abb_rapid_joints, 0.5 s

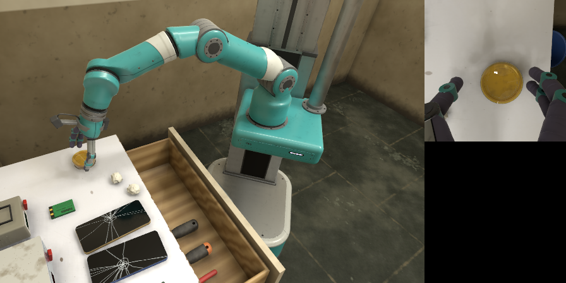R joints 50 55 56 -15 55 68, 449 -462 781, 24 -29 -92, -68 -73 5, 77, tips 0 -46 122, 10 46 123, -10 45 124. Torso joints 395. Camera 931 -45 1350, -74 -12 -66, -23 97 8
MoveAbsJ [49.9,54.7,55.6,-14.9,55.3,67.6], vmax, fine, tool0;
g_MoveTo 77.4;
Set_thumb [0.0,-46.5,122.2];
Set_index [9.7,45.8,123.2];
Set_middle [-9.7,45.0,123.6];
Set_torso [394.6];

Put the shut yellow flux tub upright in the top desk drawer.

MoveAbsJ [50.8,56.2,56.3,-14.0,53.3,65.0], vmax, fine, tool0;
g_MoveTo 77.9;
Set_thumb [0.0,-47.1,122.1];
Set_index [9.7,45.5,122.7];
Set_middle [-9.7,45.4,123.3];
